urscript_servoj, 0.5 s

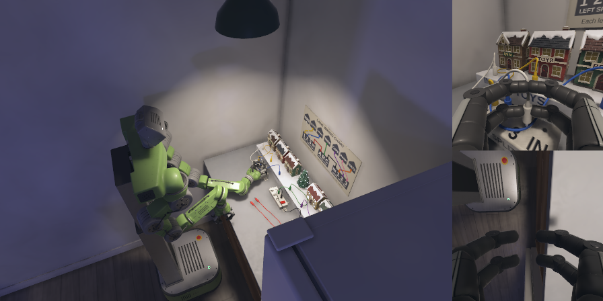R joints -11 -65 76 99 56 -143 67, 292 -158 48, 0 0 -100, 100 0 0, 20, tips 19 -18 131, 18 18 131, -18 19 131, -18 -19 131. L joints -30 11 13 60 70 70 -14, 679 107 81, 87 50 -3, 50 -87 1, 0, tips 19 5 129, 18 -4 129, -18 -11 128, -18 11 129. Torso joints 689. Base. Camera 77 -1041 1532, 21 67 -71, 93 -36 -7
servoj([-0.1926, -1.1371, 1.3344, 1.7327, 0.9783, -2.4971, 1.1767]) # right
rq_move(214) # right
set_thumb([0.019, -0.018, 0.131]) # right
set_index([0.018, 0.018, 0.131]) # right
set_middle([-0.018, 0.019, 0.131]) # right
set_ring([-0.018, -0.019, 0.131]) # right
servoj([-0.5156, 0.1987, 0.2354, 1.0455, 1.2134, 1.2213, -0.2403]) # left
rq_move(255) # left
set_thumb([0.019, 0.005, 0.129]) # left
set_index([0.018, -0.004, 0.129]) # left
set_middle([-0.018, -0.011, 0.128]) # left
set_ring([-0.018, 0.011, 0.129]) # left
set_torso([0.689])
set_base([0.000, 0.000, 0.0000])

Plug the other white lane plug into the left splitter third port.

set_ring([-0.018, -0.019, 0.130]) # right
servoj([-0.4880, 0.1866, 0.2681, 1.0768, 1.2535, 1.1879, -0.2899]) # left
rq_move(254) # left
set_thumb([0.019, -0.011, 0.116]) # left
set_index([0.018, 0.021, 0.107]) # left
set_middle([-0.018, 0.015, 0.110]) # left
set_ring([-0.018, -0.016, 0.109]) # left
set_base([0.000, 0.000, -0.0001])
